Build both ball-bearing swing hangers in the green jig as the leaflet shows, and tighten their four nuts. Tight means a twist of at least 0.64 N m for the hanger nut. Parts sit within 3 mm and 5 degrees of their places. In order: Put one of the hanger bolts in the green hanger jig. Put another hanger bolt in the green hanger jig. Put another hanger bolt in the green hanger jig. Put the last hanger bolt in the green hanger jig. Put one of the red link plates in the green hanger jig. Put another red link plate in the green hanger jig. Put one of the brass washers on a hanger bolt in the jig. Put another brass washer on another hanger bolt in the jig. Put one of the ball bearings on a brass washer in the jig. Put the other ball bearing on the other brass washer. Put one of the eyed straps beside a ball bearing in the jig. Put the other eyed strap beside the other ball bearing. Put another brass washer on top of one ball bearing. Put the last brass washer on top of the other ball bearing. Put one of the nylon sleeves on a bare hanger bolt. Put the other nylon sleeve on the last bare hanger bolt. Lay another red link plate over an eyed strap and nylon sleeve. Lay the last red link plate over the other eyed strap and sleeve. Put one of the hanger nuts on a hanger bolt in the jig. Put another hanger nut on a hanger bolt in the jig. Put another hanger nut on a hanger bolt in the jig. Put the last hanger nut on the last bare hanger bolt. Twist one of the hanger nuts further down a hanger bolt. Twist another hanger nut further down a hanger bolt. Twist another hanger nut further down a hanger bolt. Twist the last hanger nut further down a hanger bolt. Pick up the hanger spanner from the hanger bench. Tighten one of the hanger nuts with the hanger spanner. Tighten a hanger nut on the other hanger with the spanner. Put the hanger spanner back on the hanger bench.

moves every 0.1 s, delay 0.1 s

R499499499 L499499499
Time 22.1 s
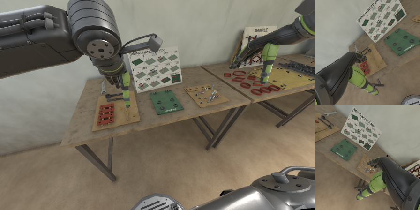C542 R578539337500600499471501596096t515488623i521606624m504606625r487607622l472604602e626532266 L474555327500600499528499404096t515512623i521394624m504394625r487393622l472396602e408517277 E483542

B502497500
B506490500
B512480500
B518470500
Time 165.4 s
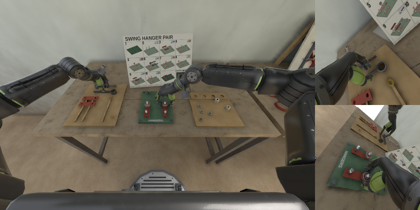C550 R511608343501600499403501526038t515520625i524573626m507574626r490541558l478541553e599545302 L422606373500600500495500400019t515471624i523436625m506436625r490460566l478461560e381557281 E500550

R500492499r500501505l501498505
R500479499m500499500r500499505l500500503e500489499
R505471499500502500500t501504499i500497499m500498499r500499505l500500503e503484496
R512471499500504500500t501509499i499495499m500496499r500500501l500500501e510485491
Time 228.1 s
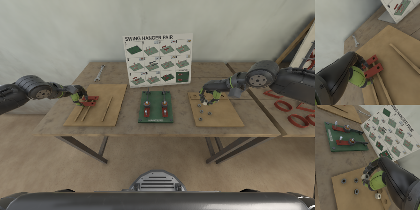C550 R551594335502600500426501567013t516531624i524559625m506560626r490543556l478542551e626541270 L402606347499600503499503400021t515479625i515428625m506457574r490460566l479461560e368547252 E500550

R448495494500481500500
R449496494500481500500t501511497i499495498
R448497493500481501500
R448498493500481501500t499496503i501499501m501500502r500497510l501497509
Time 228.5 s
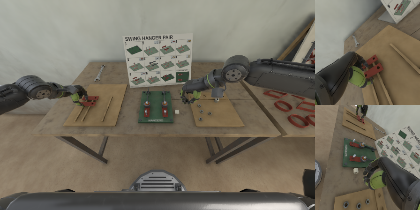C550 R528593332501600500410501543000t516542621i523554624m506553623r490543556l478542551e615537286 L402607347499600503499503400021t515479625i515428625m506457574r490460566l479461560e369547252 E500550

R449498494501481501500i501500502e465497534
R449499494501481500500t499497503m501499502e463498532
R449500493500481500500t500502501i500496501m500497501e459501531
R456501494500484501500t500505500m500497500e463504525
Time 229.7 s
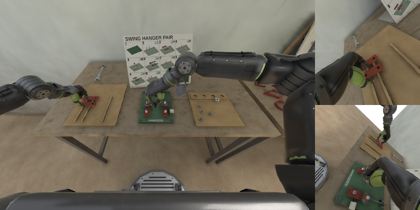C550 R498593329501600500400501506000t515542624i524553626m507550625r490540563l479539557e593537305 L402607347500600503499503400021t515479625i515428625m506457574r490460566l479461560e369547252 E500550

Rt498457500i495546498m500494456r500500502
Rt500465498i491534495m501503468l500500502
Rt501476496i493519495r500500502
R501499499t501486497
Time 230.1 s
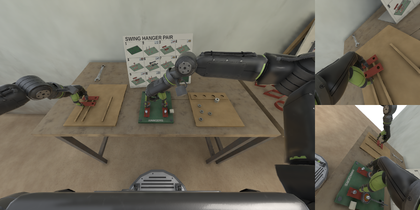C550 R498593329501600500400501506056t514498626i518598626m506541578r490540565l479539559e593537305 L402607347499600503499503400021t515479625i515428625m506457574r490460566l479461560e369547252 E500550

Ri498506498m500502497l500500501
hold
hold
R504498500498505501500t500505501i500494501
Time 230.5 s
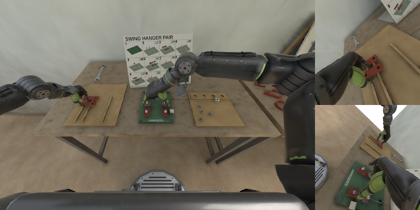C550 R498593329501600500400501506071t515488623i515605624m506543574r490540566l479539560e593537305 L402607347499600503499503400021t515479625i515428625m506457574r490460566l479461560e369547252 E500550

R508498501496511502500t500511502i500489502
R512498501494517504500t500515501i500487501
R514498502493522505500t500513500i500487500
R516497503492525505500t500510500i500489500e517492487
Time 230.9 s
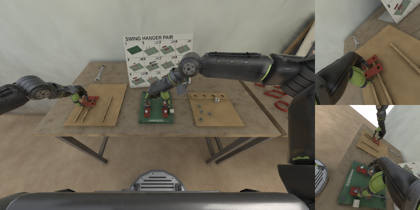C550 R502593330495600492405498530050t515502625i515591625m506543574r490540566l479539560e599536301 L402607347499600503499503400021t515479625i515428625m506457574r490460566l479461560e369547252 E500550

R517497503490527505500t500512500i500488500
R517497503490527505500t500514500i500487500
R518498503490528505500i500488500
R517499502491528507500t500509500i500495500
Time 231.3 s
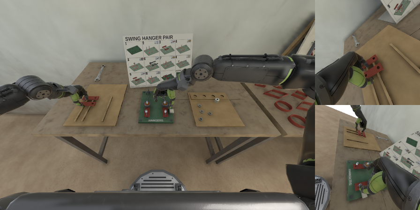C550 R509592331483597482425499566028t515517625i515576625m506543574r490540566l479539560e606534295 L402607347500600503499503400021t515479625i515428625m506457574r490460566l479461560e369547252 E500550

R517501502493527508500t500501500i500495500
R516503501494527510500t500502500e517501484
R515505501495527511500t500499500i500498500
R514506500496528511500t501510498i501491498m500500499r500500499l500500499
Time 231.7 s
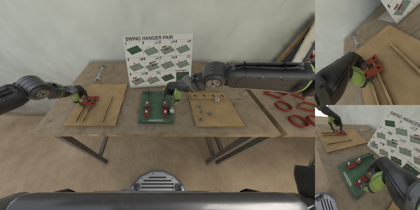C550 R514593332465592483454499589023t515519625i515572625m506543574r490540566l479539560e613535288 L402607347500600503499503400021t515479625i515428625m506457574r490460566l479461560e369547252 E500550

R514506500496527511500t500503500i500499500m500501500r499500500l501500500
R512504501497523510500t500508499i500492499m500500499r500500499l500500499
R510505500497519508500t499498501i499504501m500500501r500500501l500500501
R507510500498513505500
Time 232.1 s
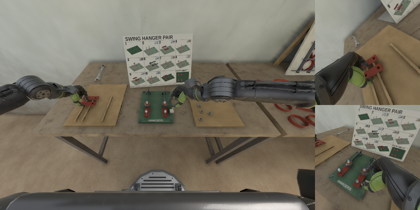C550 R519595333447585495489499599015t515526624i516567625m506543573r490540565l479539559e619543284 L402607347499600503499503400021t515479625i515428625m506457574r490460566l479461560e368547252 E500550

R504516499499508503500
R502519499t500498500
R501518499
R501511500
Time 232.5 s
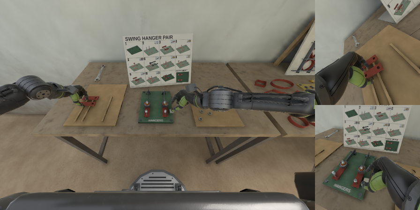C550 R520602333443582499499501600019t515523625i515571625m506543574r490540566l479539560e619549284 L402607347499600503499503400021t515479625i515428625m506457574r490460566l479461560e369547252 E500550

hold
R500500499l500500499
hold
R501500499
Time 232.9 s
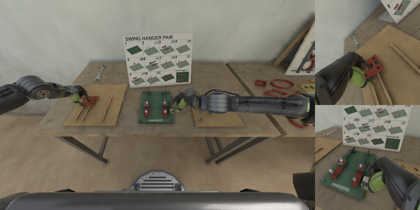C550 R520604333443582499499501600020t515522624i515571625m506543574r490540566l478539560e619550284 L402607347499600503499503400021t515479625i515428625m506457574r490460566l479461560e369547252 E500550

R501507500500498500500
R501515500499497501500e499504501
R500515500
R500511499500499500500
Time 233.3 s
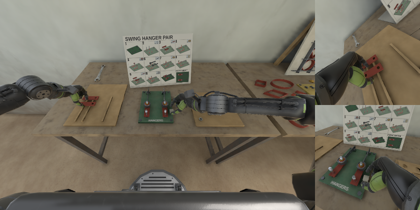C550 R520609333443582496497502600020t515522624i515571625m506543574r490540566l478539559e619551285 L402607347499600503499503400021t515479625i515428625m506457574r490460566l479461560e369547252 E500550

R500505499
R501501499
hold
Rt500505500i500495500
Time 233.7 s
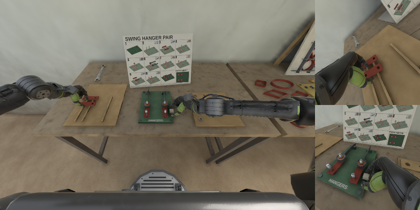C550 R520611333443582496496502600020t515522624i515571625m506543574r490540566l478539559e618552285 L402607347499600503499503400021t515479625i515428625m506457574r490460566l479461560e369547252 E500550

hold
Rt500505500i500494500
Rt500505500i500494500
Rt500504500i500494500
